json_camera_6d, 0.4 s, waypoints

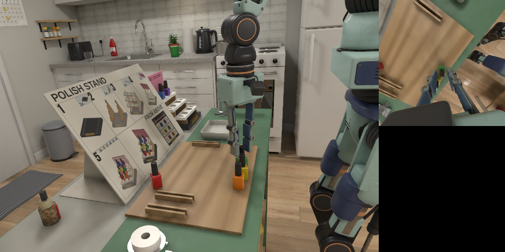R 133 50 679, 8 93 36, 85 -25 46, 29. Base. Camera 376, -8 -93 -35
{"arm": {"position": [0.133, 0.050, 0.679], "rotation": [-0.515, -0.269, 0.814, 0.853, -0.252, 0.456], "gripper": 0.029}, "base": [0.000, 0.000, 0.000]}

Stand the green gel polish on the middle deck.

{"arm": {"position": [0.133, 0.057, 0.682], "rotation": [-0.511, -0.271, 0.816, 0.856, -0.249, 0.453], "gripper": 0.029}, "base": [0.000, 0.000, 0.000]}
